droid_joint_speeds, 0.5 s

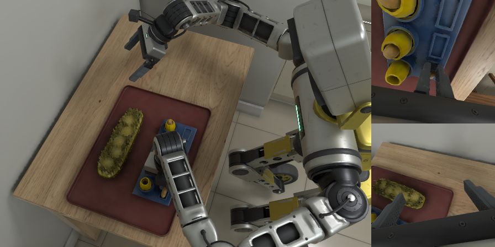R joints 76 42 -48 103 -120 90 34, 564 -193 961, 65 16 -74, 23 -97 -1, 110. L joints 89 30 -88 99 -97 100 -38, 450 126 797, 5 17 -98, -96 29 0, 11. Torso joints 245. Base. Camera 398 430 1725, 0 -48 -88, -100 -3 2

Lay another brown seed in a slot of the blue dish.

[0.00, 0.00, 0.00, 0.00, 0.00, 0.00, 0.00, 0.00, -0.01, 0.00, -0.01, 0.00, -0.01, -0.01, 0.00, 0.80, 0.000, 0.000, 0.000, 0.000]
